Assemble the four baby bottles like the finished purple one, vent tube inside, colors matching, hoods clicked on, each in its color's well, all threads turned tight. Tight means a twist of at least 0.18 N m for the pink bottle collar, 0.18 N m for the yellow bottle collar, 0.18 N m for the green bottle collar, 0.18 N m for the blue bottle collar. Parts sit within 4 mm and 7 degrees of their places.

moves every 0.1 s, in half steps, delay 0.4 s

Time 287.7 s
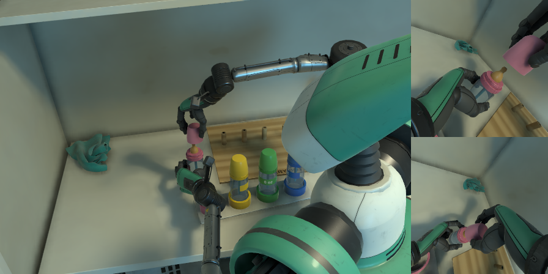C535 R480667499500600500417500556037t515517624i524569625m506571625r490543556l478541551e586615494 L481702501526533591596501472043t517483624i525426625m508424625r490457556l478458551e492691366

R497522494514500502500
R494528489521500503500
R494530489521500503500
R496530488518500502500
R497528490516500502500
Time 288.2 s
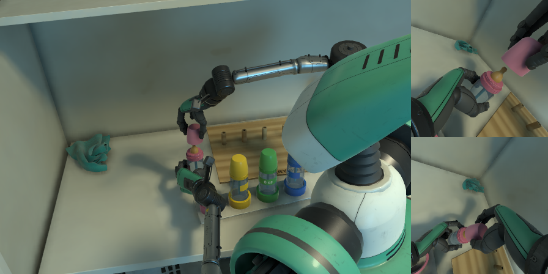C535 R480668499500600504417498556037t515517624i524569625m506571625r490543556l478541551e586615494 L481702501526533591596501472043t517483624i525426625m508424625r490457556l478458551e492691366

R497524494510500501500
R498518500504500501500
R499510506
R499506510
R497502510498500498500
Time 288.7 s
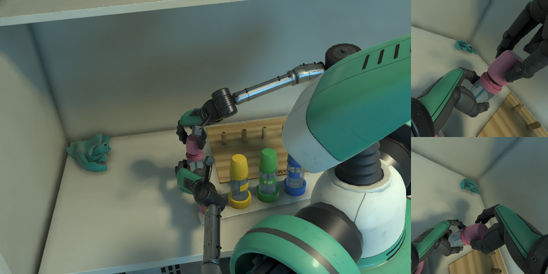C535 R479676497497598520418486555039t515516624i524569625m506571625r490543556l478541551e583617494 L481702501526533591596501472043t517483624i525426625m508424625r490457556l478458551e492691366

R497500510494500497500
R497502508486500498500e502496500
R497502510482500498500e502496500
R497502510481500496500
R499504510481500496500
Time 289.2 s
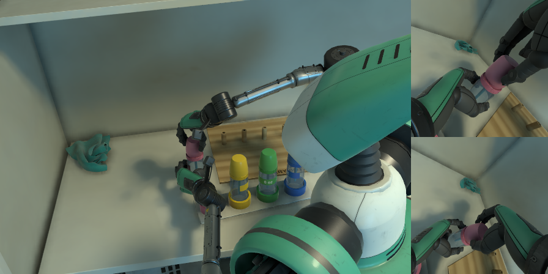C535 R478678498498598520418487555040t515516624i524569625m506572625r490543556l478541551e583619494 L481702501526533591596501472043t517483624i525426625m508424625r490457556l478458551e492691366

R499504504488500498500 Lt503457484i496523494
R500504498494500499500
hold
R500502498
hold
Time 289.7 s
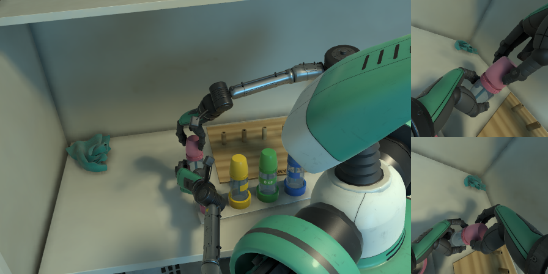C535 R478678500500600504418498557040t515515624i524569625m506572626r490543556l478541551e583618494 L481702501526533591596501472043t517483624i525426625m508424625r490457556l478458551e492691366

hold
R500508500t502530493i498487497m500486495
R500516500t504544484i497479493m499479491r500500501
R500520500t505550479i497475491m499475489
R500524502t506551479i497474491m499475489
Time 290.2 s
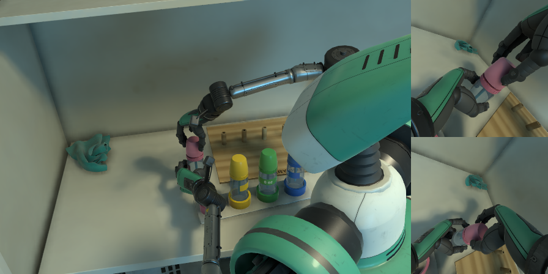C535 R478679499500600503417499556040t515515624i524569625m506572626r490543556l478541551e583619494 L481702501526533591596501472043t516483624i525426625m508424625r490457556l478458551e492691366

R499532504r500500499
R499538504
hold
hold
R501524504
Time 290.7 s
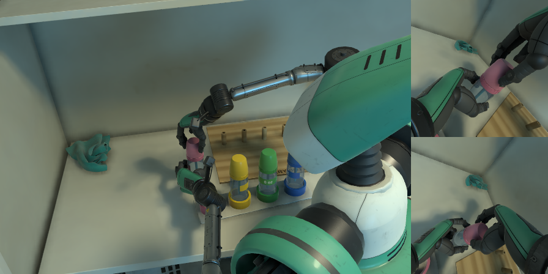C535 R478680499500600503417498556039t515516624i524569625m505571625r490543557l478541551e583620495 L481702501526533591596501472043t516482624i525425625m508424625r490457556l478458551e492691366

R501514504
R500504502
R500496502
R500494502
hold
hold
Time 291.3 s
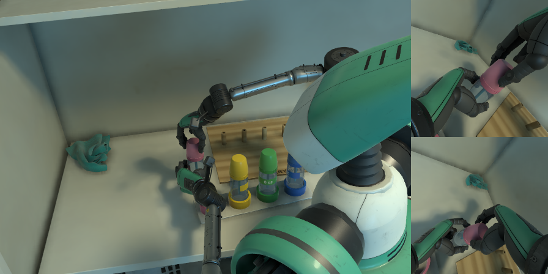C535 R478680499500600503417499556039t515516624i524568625m505571625r490543556l478541551e583620495 L481702501526533591596501472043t516482624i525425625m508424625r490457556l478458551e492691366

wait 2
Rt502528493i498486496m500486495
R498498500t500499500i500499500m500499500
Ri500501500m500501500
Rt500499500i500502500m500502500
Rt500499500i500502500m500502500
Rt500499500i500503500m500502500
R500502502t500496500i500509500m500507500r500499504l500500502
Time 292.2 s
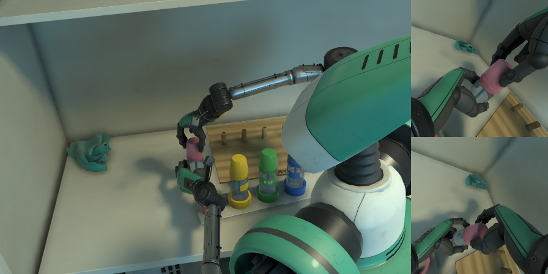C535 R478680499501600503417499556040t515515624i524569626m505572625r490543556l478541551e583620495 L481701501526533591596501472043t516483624i525426625m508424625r490457556l478458551e492691366

R500494502t500496500i500510500m501509500l500499503 Lt505462487i497520495m497519494
R500470502t500498500m501506500r500498507l501498506e504480497 Lt504468491i497516496m497516495
R504446501 Lt503472493i498514497m498514496
R517432504t500501500r500501503l500500503 Lt502475495i498513498m499512497
R538432509r500500502l500500502 L500504498t502478495i498512498m499511497
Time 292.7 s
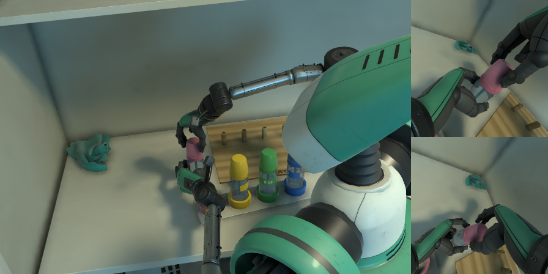C535 R478679499500600503417499556048t515512624i524575626m505576626r490543557l478541551e583620495 L481701501526533591596501472043t516483624i525426625m508424625r490457556l478458551e492691366

R567438517t500501500r500500502l500500502 L500482498t502479496i498511498
R589452520 L505460489i498510498m499510497
R604466523r500499501 L514440466504496499500t501480496m500509498
R608478522r500499501l501500501 L522442439506492499500
R608490520 L529454415510490499500t501481497i500509499e513528432
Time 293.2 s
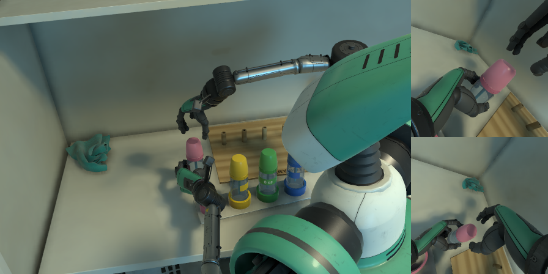C535 R482666500500600503417498556057t515510624i524582626m506582626r490542564l478540557e588615494 L481701501526533590596501472044t516483624i524425625m507424625r490457556l478458551e492690366

R593502518 L534468405512490496500m500508498e521532418
R566512513 L535482402512490496500e533530415
R540516509 L531490411510490499500t501482497e536524421
R517510504 L523494432508492499500e530514439
R504504501 L515498458506494499500t500482497e521508461
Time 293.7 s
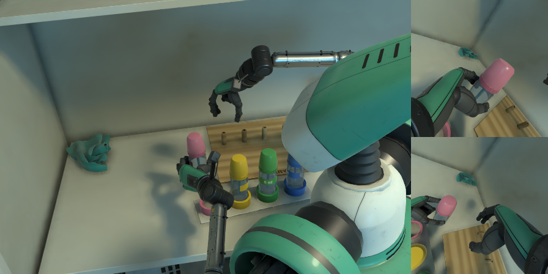C535 R508657506500600503417498556056t515511624i524582626m506582626r490540566l479539559e614618492 L485689489522530593597500477045t516484624i524425625m506424625r490457556l478458551e492694357

L508498481
hold
hold
hold
hold
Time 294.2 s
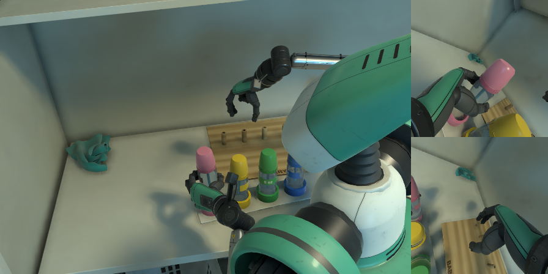C535 R518660508500600503417498556056t515511624i524582626m506582626r490540566l479539560e624622489 L492686469515523596599500485045t516484624i524425625m506424625r490457556l478458551e499699339

hold
hold
R502498500
hold
hold
R500500498
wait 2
L500502498504500499500
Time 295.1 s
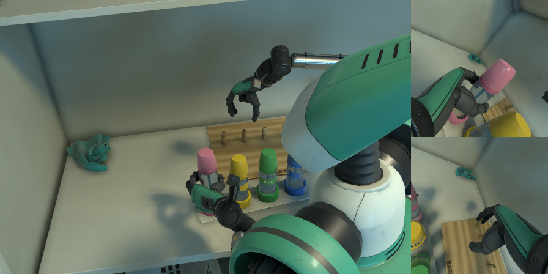C535 R518659508500600503417499556056t515511624i524582626m506582626r490540566l479539560e624622489 L492686468515522596599500485045t515484624i524425625m506424625r490457556l478458551e500699338

L498508498508500501500
L496512497512498500500
L496510497512498500500
L498510498512500500500
L500510498510500501500
L500514498506500499500
L500518498
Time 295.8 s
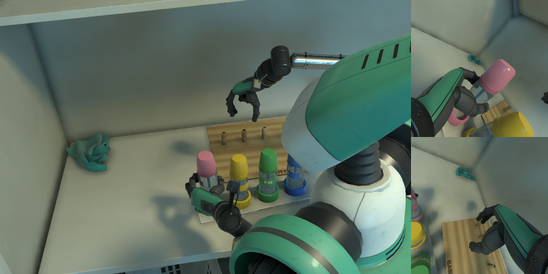C535 R518660508500600503417499556056t515511624i524582626m506582626r490540566l479539560e624622489 L491687468514516598599501485045t515484624i524425625m506424625r490457556l478458551e502700337

L500520500
L500518500
L499510496
L499506492
L499504490
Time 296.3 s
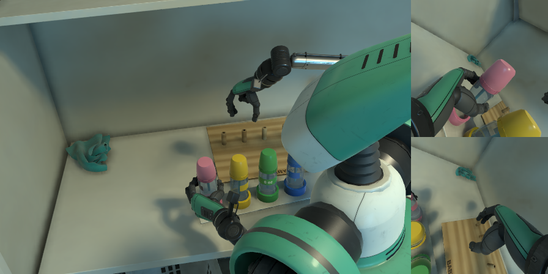C535 R518660508500600503417499556056t515511624i524582626m506582626r490540566l479539560e624622489 L491691468515510598599502485045t515484624i524425625m506424625r490457556l478458551e506701335

L497504490498500500500
L495502495496500501500
L492502499
L500502502496500503500
L510504501494500503500
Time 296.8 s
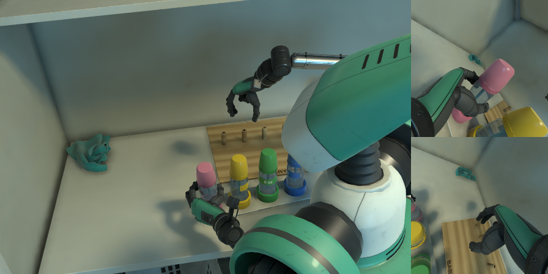C535 R518660508500600503417499556056t515511624i524582626m506582626r490540566l479539560e624622489 L491693466515510598599502485045t515484624i524425625m506424625r490457556l478458551e507701333

L507502505492500501500
L497502510488500502500
L496504515482500502500e471494522
L502510518476500503500
L504508514482500502500
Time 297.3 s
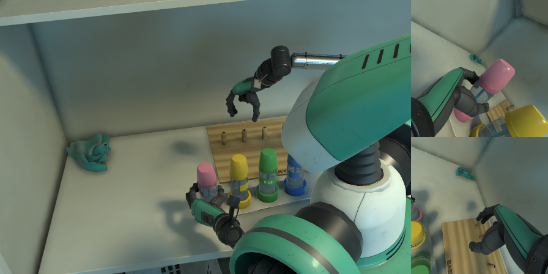C535 R518660508500600503417499556056t515511624i524582626m506582626r490540566l479539560e624622489 L492694466515515598599502485045t515484624i524425625m506424625r490457556l478458551e506701333

hold
L500500502
hold
hold
L500506500
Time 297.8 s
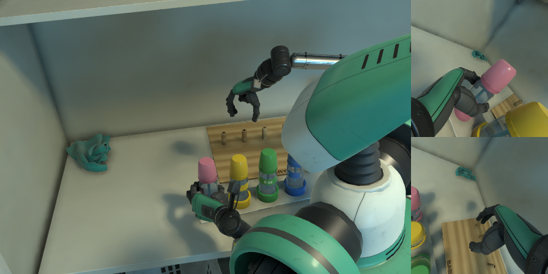C535 R518660508500600503417499556056t515511624i524582626m506582626r490540566l479539560e624622489 L492697470514529595599502485045t516484624i524425625m506424625r490457556l478458551e501700338

L500514500t500486498i499507499m500505499
L500518500t500495500i500502500m500502500
L500514500t500501500i500499500m500499500
L500508500t500501500i500499500m500499500
Lt500501500i500498500m500498500
Lt500502500i500497500m500497500
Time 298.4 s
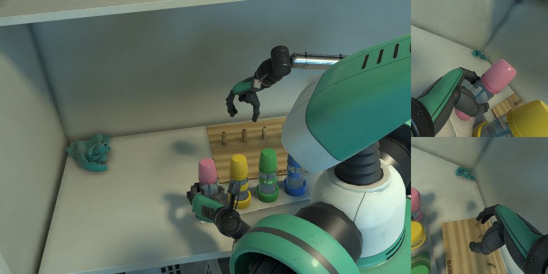C535 R518660508500600503417499556056t515511624i524582626m506582626r490540566l479539560e624622489 L492698470514529595599502485045t516484624i524425625m506424625r490457556l478458551e502700338

L497500496t500505500i500493500m500494500r500501501l500501501
L495498478t499510500i500490500m500491500r500501502l500500503
L494496458t499507500r500502506l500501504
L492494441t499503500r500501504l501503504e484490442
L489492431t500499500r500501507l501502505e481484430
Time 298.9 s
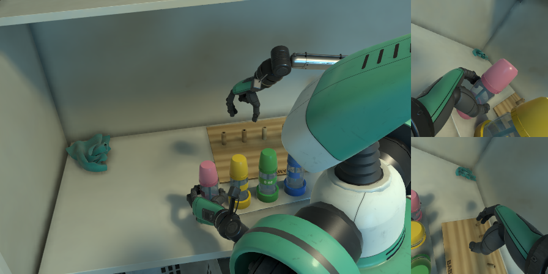C535 R518660508500600503417499556056t515511624i524582626m506582626r490540566l479539560e624622489 L492700470514529595599502485050t516487625i524423626m506422625r490457556l478458551e503700338

L489484429r500501505e483480430
L491470433
L492450443500500502500r500500502l500500501
L494436454
L496442468e473482477
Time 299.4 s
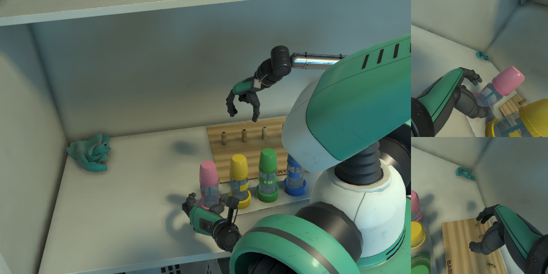C535 R518660508500600503417499556056t515511624i524582626m506582626r490540566l479539560e624622489 L490699458514529595599502485067t515495625i524413626m507413625r490459562l478461557e500698326

L497458480l501500501
L499478490
hold
L500498500
hold
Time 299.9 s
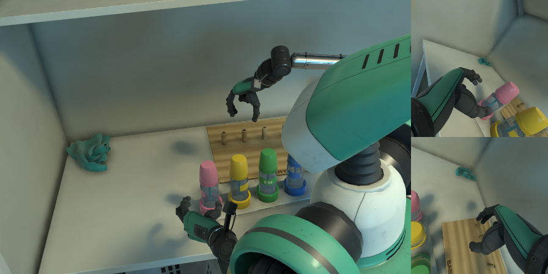C535 R518660508500600503417499556056t515511624i524582626m506582626r490540566l479539560e624622489 L488687444514529595599502485066t515494625i524413626m507413625r490460566l478461559e495692313

hold
hold
hold
hold
hold
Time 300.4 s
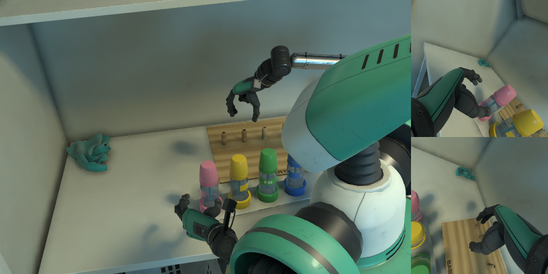C535 R518660508500600503417499556056t515511624i524582626m506582626r490540566l479539560e624622489 L487684443514529595599502485066t515494625i524413626m507413625r490459566l479461560e493691312

hold
hold
hold
hold
hold
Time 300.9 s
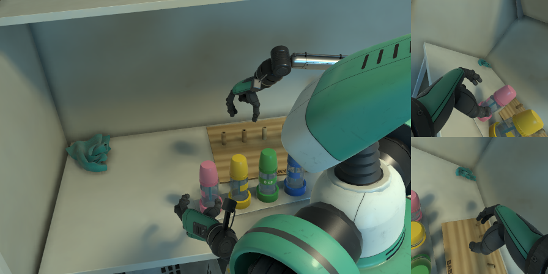C535 R518660508500600503417499556056t515511624i524582626m506582626r490540566l479539560e624622489 L487684443514529595599502485066t515494625i524413626m507413625r490459566l479461560e493692312

done
